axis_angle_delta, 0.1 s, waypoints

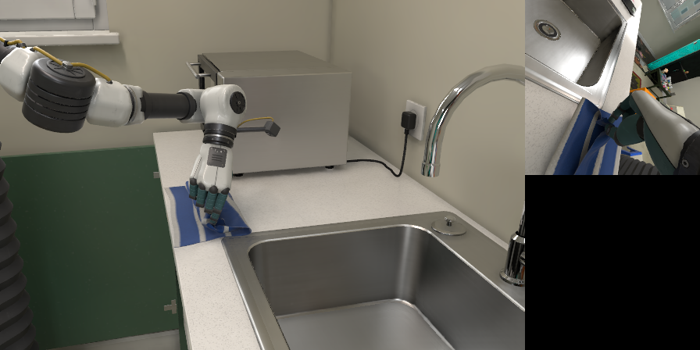R 226 -637 948, -2 23 -97, -84 -54 -11, 0, tips 16 40 123, 16 55 124, 7 44 63, -10 43 56, -22 42 51. Camera -503 -1185 1377, 80 48 -35, 51 -86 0

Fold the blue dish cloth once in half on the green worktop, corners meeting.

position: -0.7 0.3 -0.9; rotation: -0.94 0.16 -0.29 5.4; gripper: 0.1; thumb: 0.0 0.8 -0.2; index: 0.1 -0.8 -0.3; middle: 0.0 0.0 0.0; ring: 0.0 0.0 0.0; little: 0.0 0.0 0.0
